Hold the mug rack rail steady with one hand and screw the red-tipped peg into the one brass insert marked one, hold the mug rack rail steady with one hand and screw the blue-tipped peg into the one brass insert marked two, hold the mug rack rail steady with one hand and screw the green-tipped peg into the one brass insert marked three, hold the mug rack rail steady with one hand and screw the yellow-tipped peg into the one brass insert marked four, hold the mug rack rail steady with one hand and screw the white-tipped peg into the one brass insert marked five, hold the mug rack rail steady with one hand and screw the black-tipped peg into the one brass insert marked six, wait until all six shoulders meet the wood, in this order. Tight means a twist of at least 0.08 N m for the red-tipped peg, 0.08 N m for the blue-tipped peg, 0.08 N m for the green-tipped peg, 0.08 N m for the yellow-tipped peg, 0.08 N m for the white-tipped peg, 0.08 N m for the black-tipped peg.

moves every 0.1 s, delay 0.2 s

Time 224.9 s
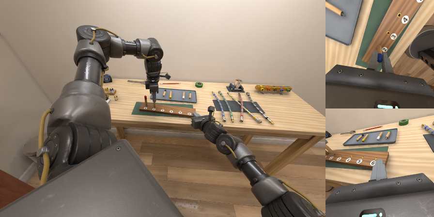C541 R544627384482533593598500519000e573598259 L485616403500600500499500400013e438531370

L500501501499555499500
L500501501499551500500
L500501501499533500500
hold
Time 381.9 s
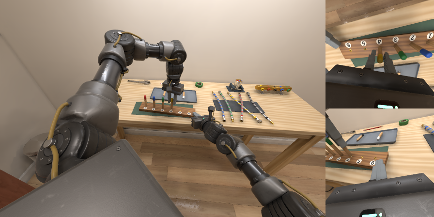C541 R544627384482533593598500519000e573597259 L512617397500600500410500543023e459534373

L500501501499520500494e502495499
L500501501500544500500
L501501501500555500495
L501501501500557500500e503492498
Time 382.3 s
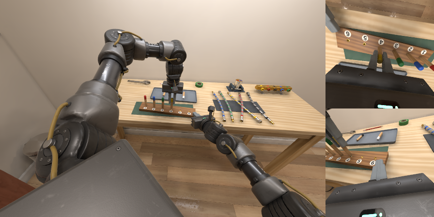C541 R544627384482533593598500519000e573597259 L512617397500600499404500527013e459533373

L501501501500557500495
L501501501500557500504
L501501501500557500500e502491497
L501501501500556500500e501497499
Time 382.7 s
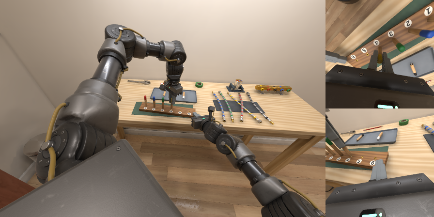C541 R544627384482533593598500519000e573598259 L512617397500600500454500589013e460530372

L501501501500556500500
L501501501499556499500
L501501500499557500500e499501500
L501501500500557500500
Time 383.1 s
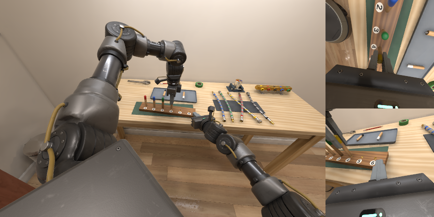C541 R544627384482533593598500519000e573597259 L512617397500600500534500594013e460529371

L501501500499556500500e500503501
L501501500499556500500
L501501500499557500500
L501501500499557500500e499500500
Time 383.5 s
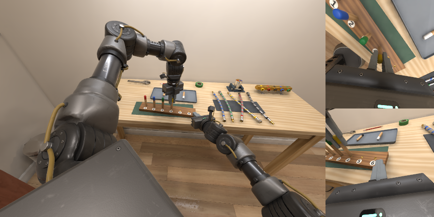C541 R544627384482533593598500519000e573597259 L512617397499600500592500538013e460529371

L500501500499556500500
L500501500499556500500e499501500
L500501500499556500500
L500501500499556500500
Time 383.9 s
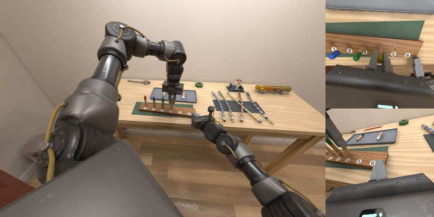C541 R544627384482533593598500519000e573598259 L512618397500600500590500456013e460529371

L500501500499556500500e499503501
L500501500499557500500
L500501501499556500500e500503501
L500501501500556500500
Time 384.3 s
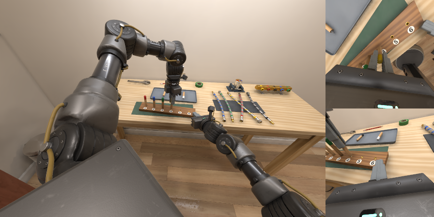C541 R544627384482533593598500519000e573597259 L512617397500600500528500404013e460528371

L500501501500556500500
L500501501499556500500e501500500
L500501501499556500500
L500501501500553500500
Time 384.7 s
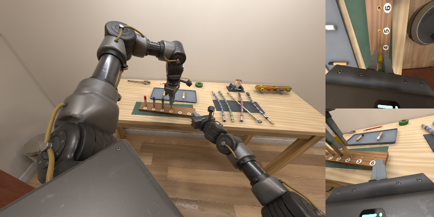C541 R544627384482533593598500519000e573597259 L512618397500600500448500415013e460528371

L500501501500534500500
hold
hold
hold
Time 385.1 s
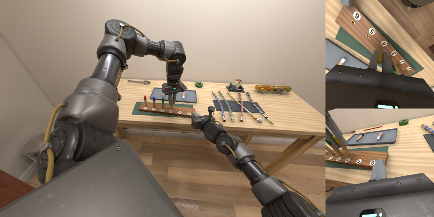C541 R544627384482533593598500519000e573597259 L512618397500600500405500468013e460527371

L500501501500499500514
L500501501500495500510
L500501501499476500500
L501501501499456500500
L501501501500446501500
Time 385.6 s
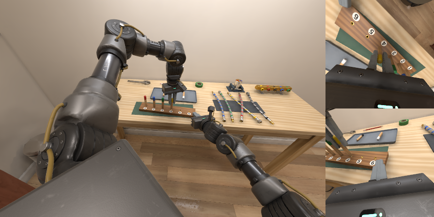C541 R544627384482533593598500519000e573597259 L512618397500600500406500466021e460527371

L501501501500444501500
L501500501500444500500
L500500501500444500500
L500501501500444500500e498504501
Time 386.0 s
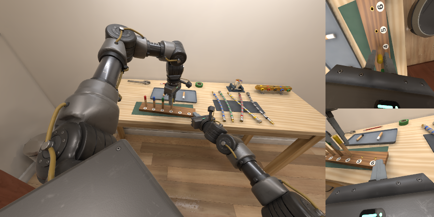C541 R544627384482533593598500519000e573597259 L512618397499600499451499413023e460531372

L500501500500443501500
L501501500500444501500e502500500
L501501501500444501500
L501500501501444500500e499500500
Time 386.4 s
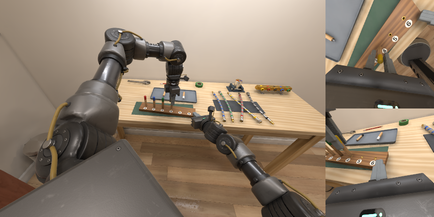C541 R544627384482533593598500519000e573597259 L512618397500600499532499405023e459533373

L500501501501444500500e499496499
L500501500500444500500
L501501500500443500500
L500501501500443501500e501500500
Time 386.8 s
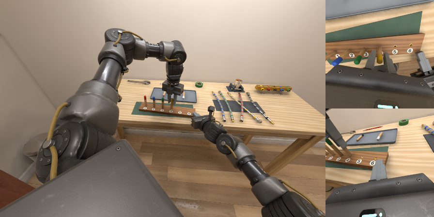C541 R544627384482533593598500519000e573597259 L512618397500600500591500459023e459533372

L500501501500443500500
L501500501500444500500e500500500
L500501501500445500500e501497499
L501501501500444500500
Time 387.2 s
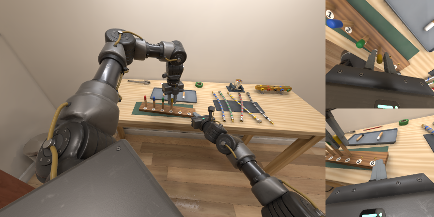C541 R544627384482533593598500519000e573597259 L512618397500600500591500541023e459534373

L501501500500444500500e500500500
L500501501499444500500e502498500
L500500501499444500500
L500500500500444501500e499501500
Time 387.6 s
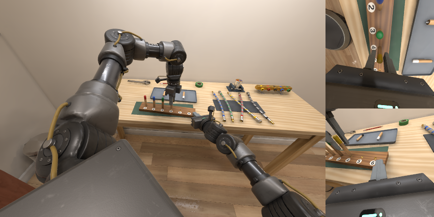C541 R544627384482533593598500519000e573597259 L512618397500600500532500595023e459534373

L500501500500443501500e501497499
L501501501500443500500
L501501501500444500500
L500501501500444500500e499503501
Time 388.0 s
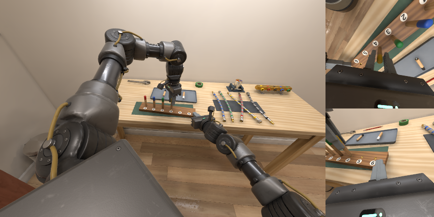C541 R544627384482533593598500519000e573597259 L512618397500600500452500588023e459533372

L500501501500448500493e501495499
L500501500500466500500
L501501500500491500500
L500501501500520500494
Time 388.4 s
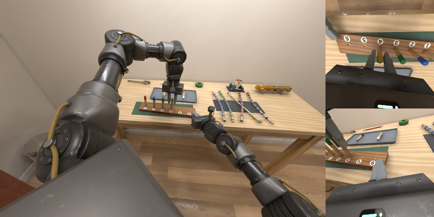C541 R544627384482533593598500519000e573597259 L512618397500600500403500525022e459534372

L500501501499544500500
L501501501499555500495e503492498
L501501501500557500500
L501501501500557500495
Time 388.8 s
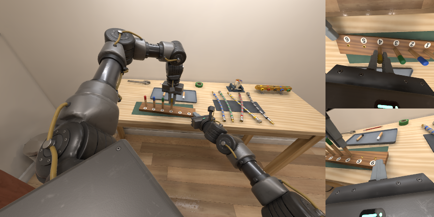C541 R544627384482533593598500519000e573597259 L512618397500600500410500544013e459533373

L501501501500556500500e503493498
L501501501500557500500
L501501501500556500500e500498499
L501501501500556500500
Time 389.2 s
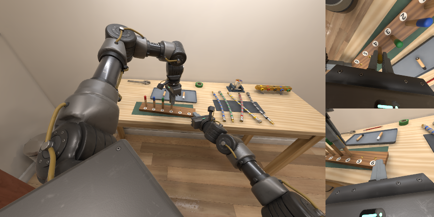C541 R544627384482533593598500519000e573598259 L512618397500600500464500593013e460530372

L501501501499557499500
L501501501499557499500e499502501
L501501501500556500500
L501501501500556500500e499503501
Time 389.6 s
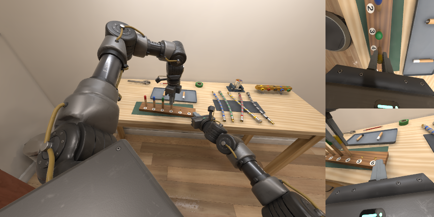C541 R544627384482533593598500519000e573597259 L512618397500600500553500585013e461528371

L501501501499556500500
L501501501499557500500
L501501500499556500500e500500500
L500501500499556500500
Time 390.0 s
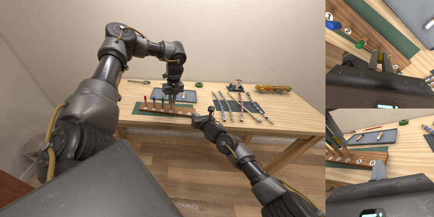C541 R544627384482533593598500519000e573597259 L512618397499600500598501518013e460529371

L500501500499556500500e500503501
L500501500499557500500
L500501500499557500500
L500501501499557500500e501500500
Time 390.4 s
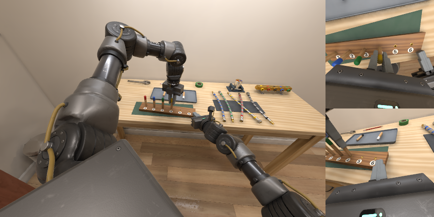C541 R544627384482533593598500519000e573597259 L512618397500600500579500439013e460529371

L500501501499556500500
L500501501499556500500e499501500
L500501501500556500500
L500501501500557500500e500500500
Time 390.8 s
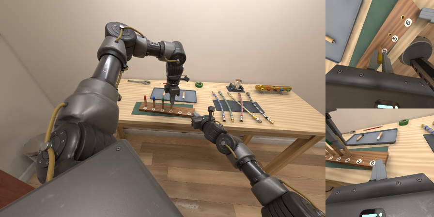C541 R544627384482533593598500519000e573597259 L512618397500600500508500400013e460529371

L500501501499557500500e501502501
L500501501499556500500
L500501501500552500500
L500501501500533500500
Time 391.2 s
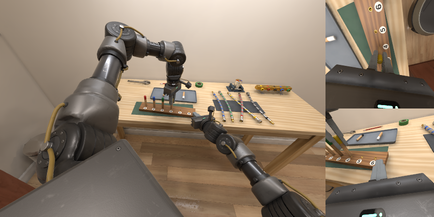C541 R544627384482533593598500519000e573597259 L512618397500600500439500421013e460529371

hold
L500500501500502500500
hold
L500501501500500500514
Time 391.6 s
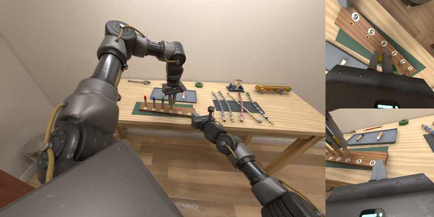C541 R544627384482533593598500519000e573598259 L512618397500600500405500469013e460528371

L500501501500499500510
L501500501499495500500
L501500501499476500500
L501501501500456501500
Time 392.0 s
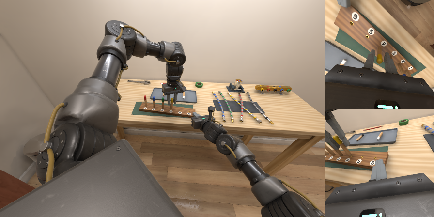C541 R544627384482533593598500519000e573598259 L512618397500600500405500468027e460528371

L500502500500446501500
L500501500500444500500
L500501501500443500500e498505501
L500501501500443500500
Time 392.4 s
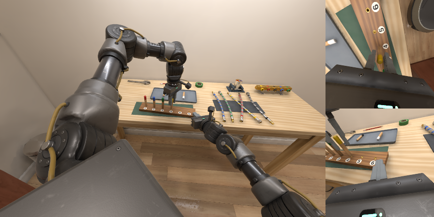C541 R544627384482533593598500519000e573598259 L512618397500600499442499418023e460531372

L501500501500444501500
L500501501500444501500
L500501501500443500500e500502501
L501501500500445500500e499496499
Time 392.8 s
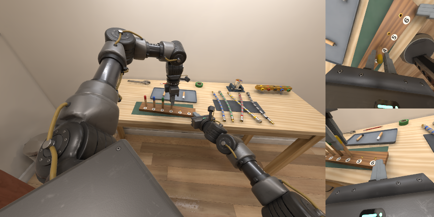C541 R544627384482533593598500519000e573597259 L512618397500600499511499401023e459533372

L501501500500444500500
L501501501500444501500e501501500
L500501501500444501500e501499500
L500500501500444501500
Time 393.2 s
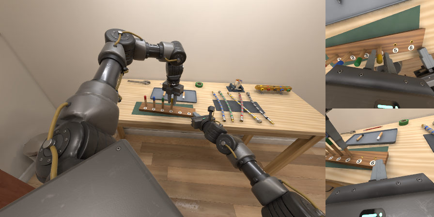C541 R544627384482533593598500519000e573597259 L512618397500600499587500451023e459534373

L500500500500444500500e500500500
L500501501500444500500
L501501501500444500500e500501500
L501501501500443501500e501497499
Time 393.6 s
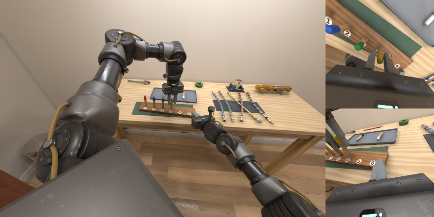C541 R544627384482533593598500519000e573597259 L512618397500600500595500530023e459534373

L501501500500444501500
L500501500500444500500e500502501
L500501501500444500500e500499500
L500501501500444500500e500496499
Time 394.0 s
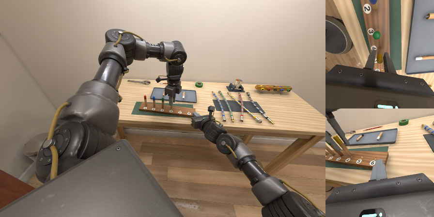C541 R544627384482533593598500519000e573597259 L512618397500600500542500591023e459534373

L500501501500444500500
L501500501500444500500e501500500
L500501501500444501500
L500501500500444500500e500503501
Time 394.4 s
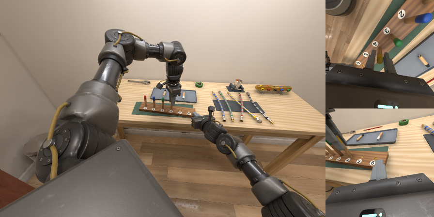C541 R544627384482533593598500519000e573597259 L512618397500600500461500592023e459534373

L500501501500444500500
L501501501500448500493
L500501501500466500500e500500500
L500501500500490500500
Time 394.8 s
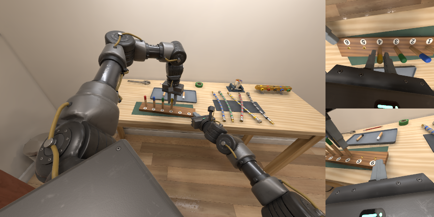C541 R544627384482533593598500519000e573597259 L512618397500600500406500534023e459535373

L501500500499520500493e503491498
L500500501499544500500
L501500501500555500495e501489497
L501500501500557500500
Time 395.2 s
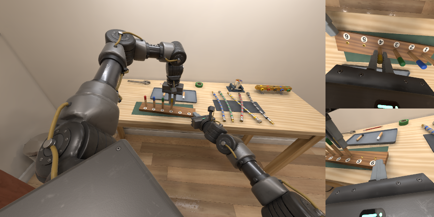C541 R544627384482533593598500519000e573598259 L512618397500600499406500535013e459534373

L501500501500557500495
L501500501500556500504
L501500501500557500500
L501500501500557500500
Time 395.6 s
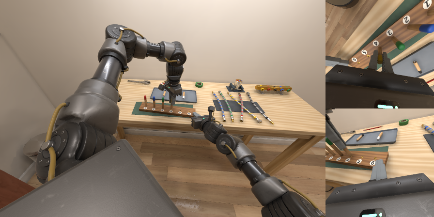C541 R544627384482533593598500519000e573597259 L512618397500600500463500593013e460531372

L501500501499557499500
L501500501499556499500e498503501
L501500500500556500500
L500500500500556500500
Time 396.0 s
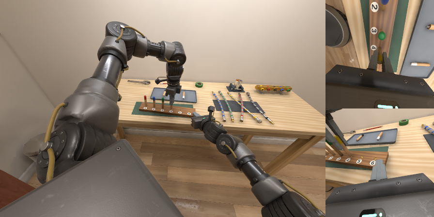C541 R544627384482533593598500519000e573597259 L512618397500600500544500590013e460529371

L500500500499556500500e499501500
L500500500499556500500
L500500500499556500500e500500500
L501500500499557500500
